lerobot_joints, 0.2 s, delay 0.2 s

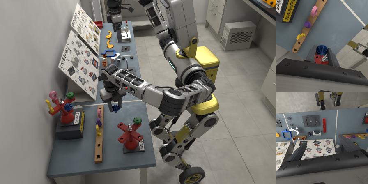R joints 161 30 -126 84 -34 105 -138, 361 -181 362, 0 0 -100, 0 100 0, 110. L joints 120 35 -106 92 -65 92 -23, 457 153 164, 0 0 -100, -97 -23 0, 36. Torso joints 336. Base. Camera 511 887 915, -17 -72 -67, -96 26 -4
{"right_j1.pos": 160.7, "right_j2.pos": 29.6, "right_j3.pos": -126.3, "right_j4.pos": 83.7, "right_j5.pos": -34.2, "right_j6.pos": 105.5, "right_j7.pos": -138.2, "right_grip.pos": 100, "left_j1.pos": 120.5, "left_j2.pos": 34.6, "left_j3.pos": -105.6, "left_j4.pos": 91.7, "left_j5.pos": -65.3, "left_j6.pos": 91.7, "left_j7.pos": -22.8, "left_grip.pos": 33, "t1.pos": 336.1, "forward.pos": 0.0, "left.pos": 0.0, "turn_left.pos": 0.0}

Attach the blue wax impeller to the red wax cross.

{"right_j1.pos": 160.7, "right_j2.pos": 29.6, "right_j3.pos": -126.3, "right_j4.pos": 83.7, "right_j5.pos": -34.3, "right_j6.pos": 105.5, "right_j7.pos": -138.2, "right_grip.pos": 100, "left_j1.pos": 129.9, "left_j2.pos": 51.6, "left_j3.pos": -107.7, "left_j4.pos": 100.0, "left_j5.pos": -63.9, "left_j6.pos": 99.7, "left_j7.pos": -16.6, "left_grip.pos": 24, "t1.pos": 335.9, "forward.pos": 0.0, "left.pos": 0.0, "turn_left.pos": 0.0}
